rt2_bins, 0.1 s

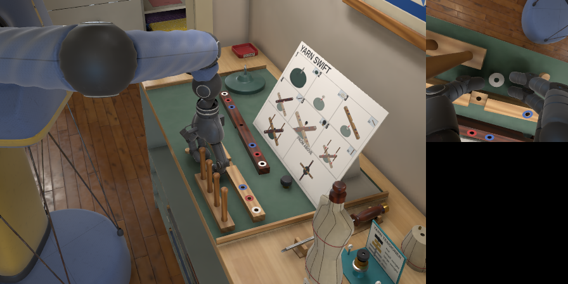R 648 -171 18, -1 1 -100, -61 79 1, 43, tips 0 -34 158, 15 32 160, -15 32 160. Camera 760 -1192 862, -8 80 -60, 100 8 -2

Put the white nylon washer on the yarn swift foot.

0 128 128 125 128 128 128 183 128 128 128 128 128 128 128 128 128
